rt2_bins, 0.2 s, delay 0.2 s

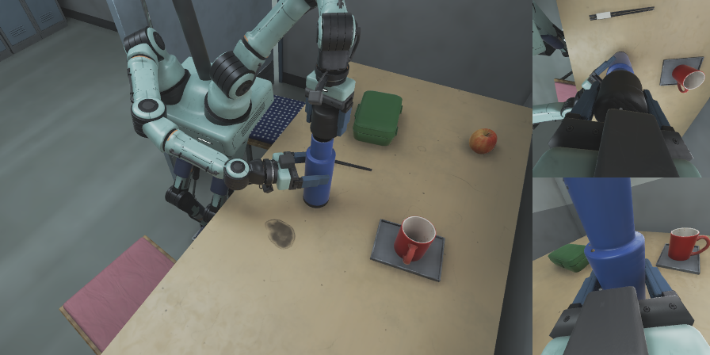R 44 509 135, -66 74 -14, 75 66 -1, 73. L 35 510 289, -1 0 -100, 13 99 0, 74. Camera 650 740 845, -54 -36 -76, -51 86 -4

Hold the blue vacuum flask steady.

0 128 128 128 128 128 128 85 128 128 122 128 128 128 81
